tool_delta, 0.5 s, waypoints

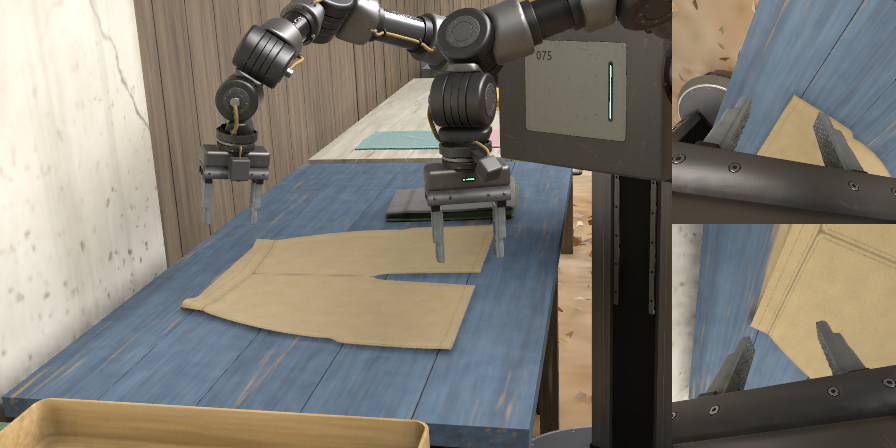R -213 429 1599, -18 98 6, 93 16 32, 68. L 154 414 1273, 0 100 0, -100 0 0, 69. Base. Camera 580, -2 27 96, 100 7 0

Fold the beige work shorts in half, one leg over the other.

R492481518505504467491 L485515513500500551495 B500500500
